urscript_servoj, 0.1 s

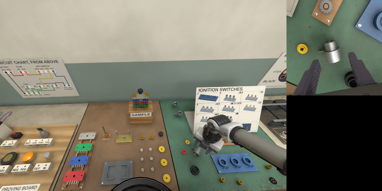R joints 104 108 -112 121 -88 60 -119, 516 -321 76, 4 -5 -100, -74 -68 0, 50. Torso joints 685. Base. Camera 255 -4 684, 75 -4 -66, -5 -100 0
servoj([1.8206, 1.8880, -1.9572, 2.1189, -1.5436, 1.0534, -2.0710])
rq_move(139)
set_torso([0.685])
set_base([0.000, 0.000, 0.0000])

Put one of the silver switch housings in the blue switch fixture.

servoj([1.8953, 1.8864, -1.9618, 2.2896, -1.8340, 0.9988, -1.8501])
set_base([0.000, 0.000, 0.0001])
